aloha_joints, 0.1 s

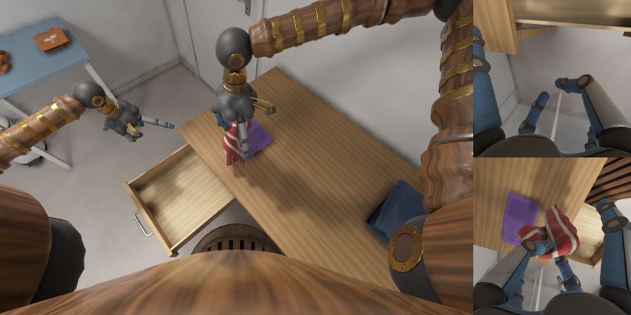R joints 25 102 -102 123 93 -73 -12, 499 8 1030, 0 0 -100, -31 95 0, 0, tips 0 -9 179, 116 0 177, -2 10 179, -116 0 177. L joints 82 70 -104 115 61 -73 37, 602 421 869, 24 -7 -97, -97 -1 -24, 24, tips 0 22 179, 146 0 158, 0 -22 179, -146 0 157. Torso joints 368. Base. Head 0 63. Camera 99 3 1592, 45 0 -89, 0 -100 0
[1.438, 1.226, -1.808, 2.014, 1.063, -1.280, 0.650, 0.13, 0.000, 0.022, 0.179, 0.146, 0.000, 0.158, 0.000, -0.022, 0.179, -0.146, 0.000, 0.157, 0.444, 1.778, -1.782, 2.148, 1.631, -1.280, -0.208, 0.00, 0.000, -0.009, 0.179, 0.116, 0.000, 0.177, -0.002, 0.010, 0.179, -0.116, 0.000, 0.177, 0.368, 0.000, 0.000, 0.000, 0.002, 1.100]

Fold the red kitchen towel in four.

[1.439, 1.226, -1.807, 2.015, 1.065, -1.280, 0.650, 0.12, 0.000, 0.022, 0.179, 0.146, 0.000, 0.158, 0.000, -0.023, 0.179, -0.146, 0.000, 0.158, 0.374, 1.764, -1.782, 2.125, 1.627, -1.286, -0.238, 0.00, 0.000, 0.026, 0.150, 0.115, 0.000, 0.177, 0.000, -0.039, 0.133, -0.116, 0.000, 0.177, 0.367, 0.000, 0.000, 0.000, 0.004, 1.099]
